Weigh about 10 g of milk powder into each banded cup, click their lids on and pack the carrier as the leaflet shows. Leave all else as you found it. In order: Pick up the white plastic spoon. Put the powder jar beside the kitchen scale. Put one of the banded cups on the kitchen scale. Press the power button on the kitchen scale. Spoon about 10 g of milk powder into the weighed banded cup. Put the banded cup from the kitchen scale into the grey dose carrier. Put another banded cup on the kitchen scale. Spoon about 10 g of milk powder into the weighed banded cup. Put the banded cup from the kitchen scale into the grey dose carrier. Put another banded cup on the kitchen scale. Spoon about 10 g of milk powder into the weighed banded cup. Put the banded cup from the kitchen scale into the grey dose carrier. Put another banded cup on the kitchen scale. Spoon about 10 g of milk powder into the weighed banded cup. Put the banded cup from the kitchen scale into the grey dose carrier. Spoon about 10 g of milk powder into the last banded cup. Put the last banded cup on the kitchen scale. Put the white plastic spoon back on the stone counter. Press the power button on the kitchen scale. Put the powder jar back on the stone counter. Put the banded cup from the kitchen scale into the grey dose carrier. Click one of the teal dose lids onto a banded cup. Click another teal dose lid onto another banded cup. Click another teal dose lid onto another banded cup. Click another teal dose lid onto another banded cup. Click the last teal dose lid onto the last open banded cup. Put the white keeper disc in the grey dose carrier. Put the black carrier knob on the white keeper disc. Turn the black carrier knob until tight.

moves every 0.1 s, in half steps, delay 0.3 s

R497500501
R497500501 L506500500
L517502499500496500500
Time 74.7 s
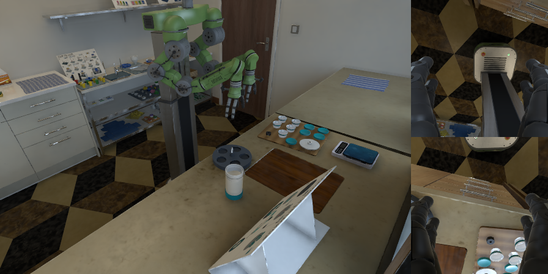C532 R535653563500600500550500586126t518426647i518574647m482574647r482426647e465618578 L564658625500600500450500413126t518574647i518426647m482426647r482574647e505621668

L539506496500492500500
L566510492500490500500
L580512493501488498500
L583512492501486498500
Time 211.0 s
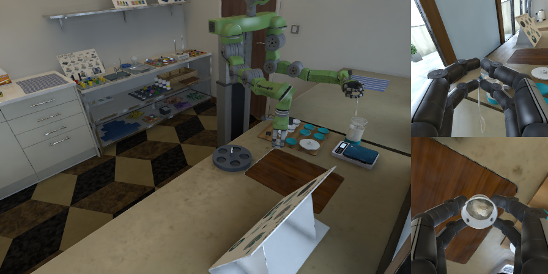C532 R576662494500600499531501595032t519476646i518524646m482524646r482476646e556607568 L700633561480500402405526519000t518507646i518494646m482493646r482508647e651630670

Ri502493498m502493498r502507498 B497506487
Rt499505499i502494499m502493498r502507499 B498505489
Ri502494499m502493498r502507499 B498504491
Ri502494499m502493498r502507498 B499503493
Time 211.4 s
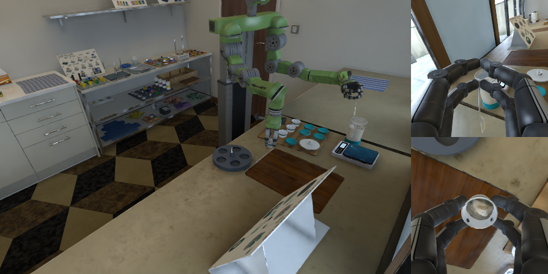C532 R570662496500600499535501594032t519476646i518524646m482524646r482476646e552607572 L697633558477500403406526523000t518507646i518494646m482493646r482508647e652630669

Ri502494498m502493498r502507498
Ri502494498m502493498r502507498
Ri502493498m502492498r502507498
Ri502494499m502492498r502507498
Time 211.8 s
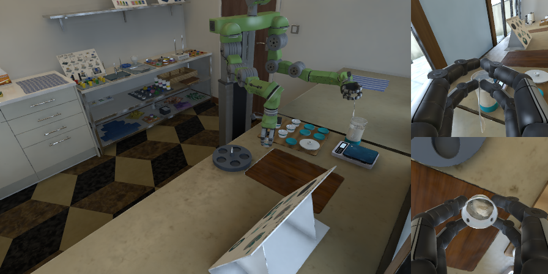C532 R567662497500600499537501593032t518476646i518524646m482525646r482476646e551607573 L695633556475500403407526525000t518507646i518494646m482493646r482508647e652630668

Ri502494499m502493498r502507498
Ri502494499m502493498r502507498
Ri502493498m502492498r502507498
Ri502493498m502492498r502506498
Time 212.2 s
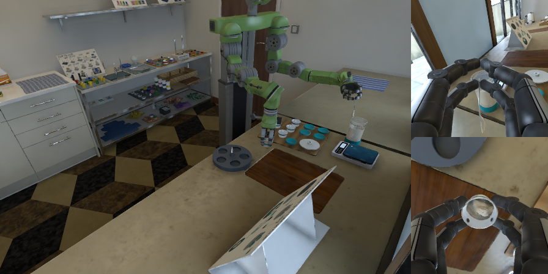C532 R567663497500600499537501593032t518476646i518524646m482525646r482476646e551607573 L695633556475500403407526524000t518507646i518494646m482493646r482508647e652630668

Ri502493498m502492498r502506498
Ri502494499m502492498r502507498
Ri502494499m502492498r502507499
R494498506i502494499m502492498r502507499
R480500510500502500500i502493498m502492498r502507498
R459502516i502493498m502492498r502507498
R435506523500504500500i502493498m502492498r502507498
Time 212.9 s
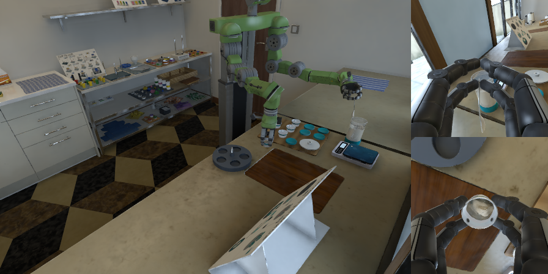C532 R566662497500600499537501593032t518476646i518524646m482525646r482476646e550607573 L695633556475500403407526524000t518507646i518494646m482493646r482508647e652630668

R417510529500506500500i502494498m502492498r502507498
R405510532503508499500i502494499m502492498r502507498
R405510534503508499500i502494499m502492498r502507498
R410510531502506501500i502493499m502492498r502506498
